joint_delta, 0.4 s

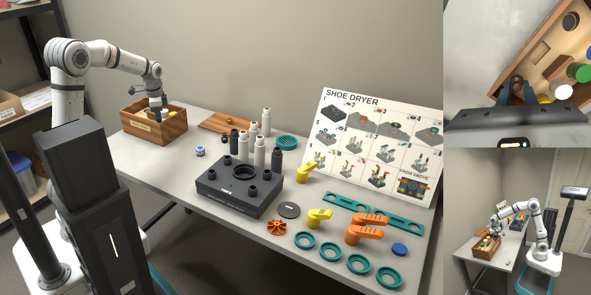R joints 68 13 107 0 59 53, 233 -435 96, 1 -1 -100, 85 -52 1, 26. Torso joints 305. Base. Camera -858 155 752, 64 -54 -55, -67 -74 -4

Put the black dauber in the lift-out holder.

R503479460500561498500 B500500500
